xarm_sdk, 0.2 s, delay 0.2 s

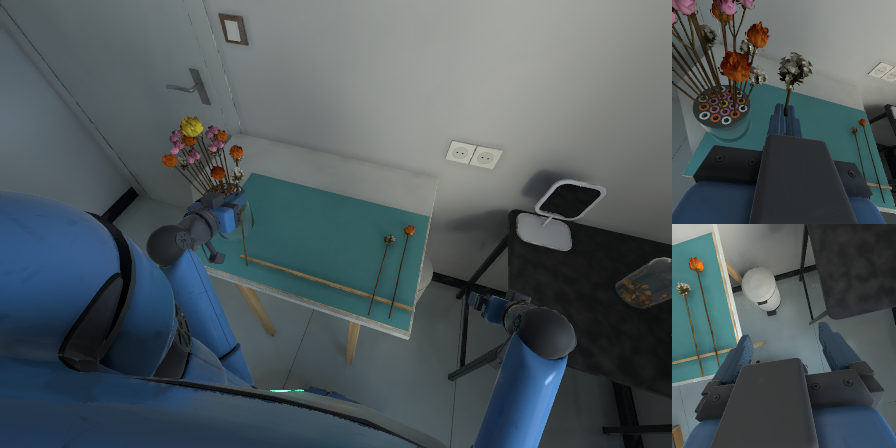R 459 -220 179, 53 0 -85, 0 -100 0, 94. L 449 422 288, 90 8 -42, 12 -99 7, 4. Base. Head 22 54. Camera 98 27 834, 55 22 -81, 37 -93 0
right.set_servo_cartesian([458.8, -220.2, 179.0, 179.9, -32.2, -0.2])
right.set_gripper_position(850)
left.set_servo_cartesian([449.0, 422.3, 288.2, 170.8, -64.8, 15.0])
left.set_gripper_position(34)
base.move(0.0, 0.0, 0.0)
head.move(21.9, 54.0)

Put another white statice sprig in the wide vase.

right.set_servo_cartesian([459.1, -220.1, 178.9, 179.8, -32.1, -0.2])
left.set_servo_cartesian([428.1, 509.0, 339.6, 147.3, -80.0, 39.3])
left.set_gripper_position(0)
base.move(-0.2, 0.1, 0.0)
